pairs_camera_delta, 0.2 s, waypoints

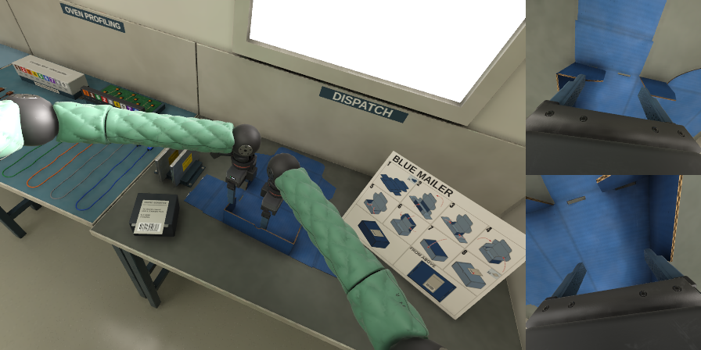R 28 122 909, -13 66 74, -43 64 -64, 104. L -77 45 923, -14 67 73, 43 -62 65, 95. Base. Camera 808, 13 -66 -74

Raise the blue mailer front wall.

R: position x=+0 y=-18 z=-38 rotation rx=-1.9 ry=-0.8 rz=+0.4 | L: position x=-3 y=+5 z=+0 rotation rx=+1.0 ry=+0.4 rz=-0.1 grip=+1 | base forward=+0 left=+0 turn_left=+0.0
